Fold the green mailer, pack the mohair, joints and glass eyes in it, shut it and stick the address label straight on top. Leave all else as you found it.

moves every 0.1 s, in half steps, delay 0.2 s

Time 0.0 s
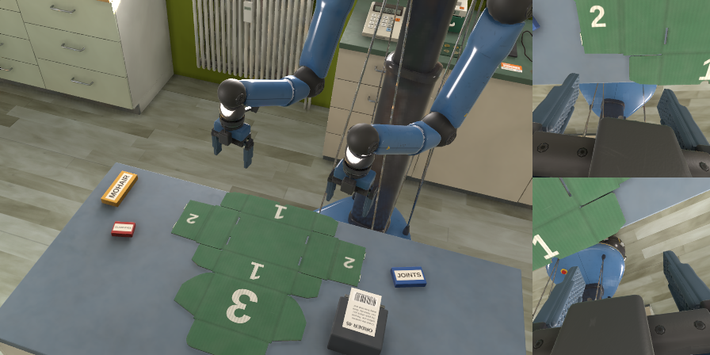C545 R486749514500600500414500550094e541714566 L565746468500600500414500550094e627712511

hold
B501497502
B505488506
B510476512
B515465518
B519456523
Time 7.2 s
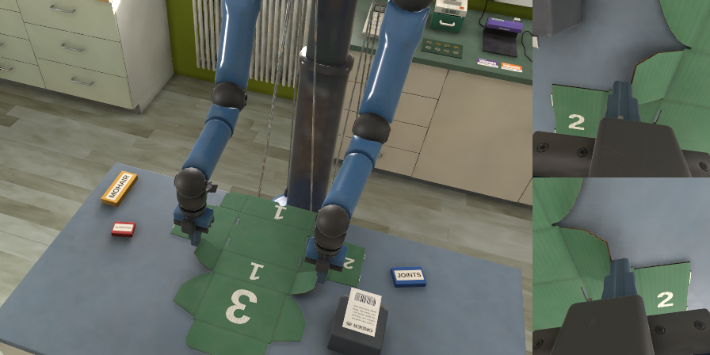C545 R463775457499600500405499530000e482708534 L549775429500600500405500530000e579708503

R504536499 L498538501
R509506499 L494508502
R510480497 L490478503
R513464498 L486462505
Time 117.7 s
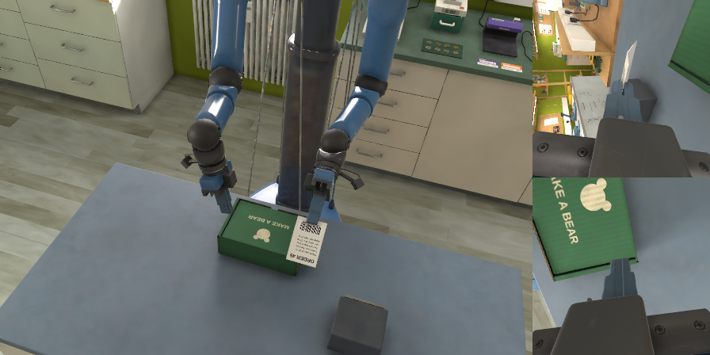C545 R485746460523596482466490406000e479706549 L537739447472541413513591538000e591716569

L417518562
L423516560503500500500
L452510537
L484502512
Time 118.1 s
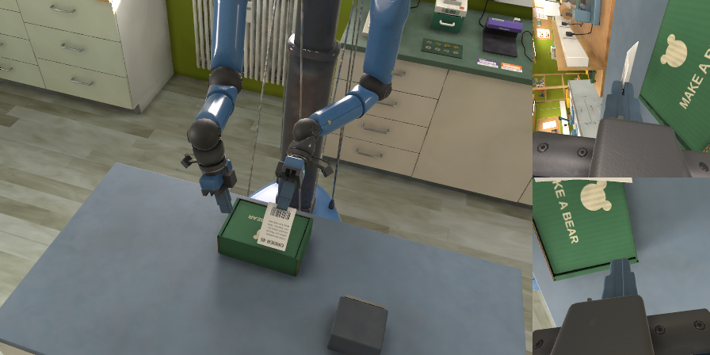C545 R485746460523596482466490406000e479706549 L518743462472541413513591539000e593716567

hold
hold
hold
hold
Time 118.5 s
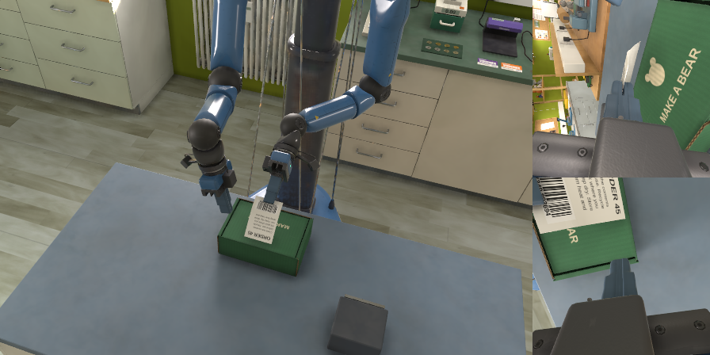C545 R485746460523596482466490406000e479706549 L512744467472542414513591540000e593716565

L500500500
L500502497
hold
L500500500
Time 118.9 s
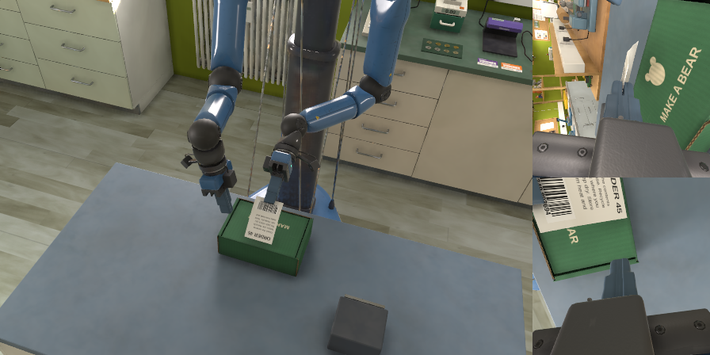C545 R485746460523596482466490406000e479706549 L512744466472542414513591540000e593716565

hold
hold
L508532514
L511564526
L513568528
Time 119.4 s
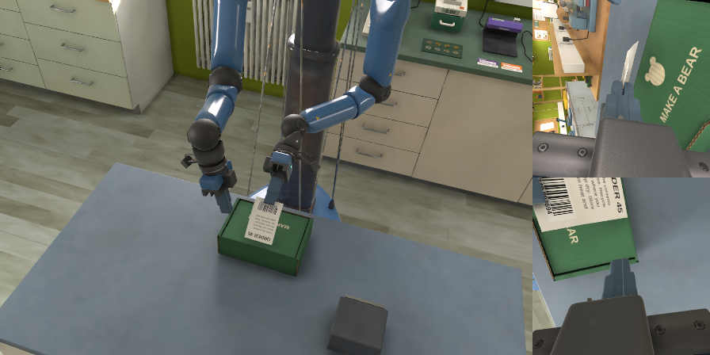C545 R485746460523596482466490406000e479706549 L512744466472542414513591540000e593716565

L508554521
L505542514
L503530508
hold
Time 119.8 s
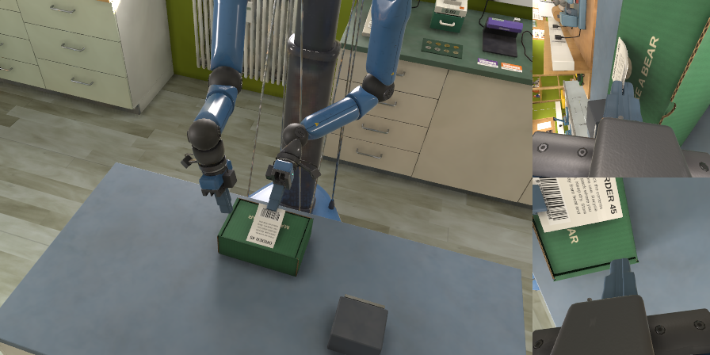C545 R485746460523596482466490406000e479706549 L515757471472542414513591540000e595716566

L498504501
L500500500
L500498500500502500500
hold
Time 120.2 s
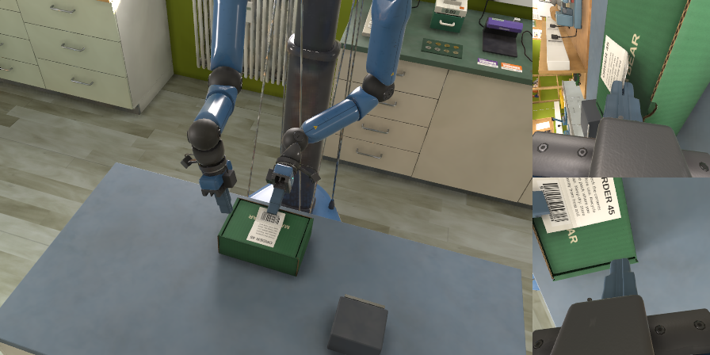C545 R485746460523596482466490406000e479706549 L515761472472542414513591540000e595716566

L500500500
R506502498
R538512485503498498500
R572522470508496497500
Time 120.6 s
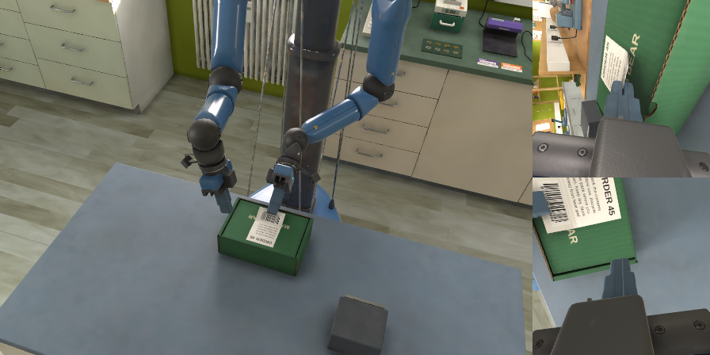C545 R485746460523596482466490406000e479706549 L515761472471542414513591540000e596716566

R585528464510496497500
R583536465510498497500
R563554474508498497500
R538570485
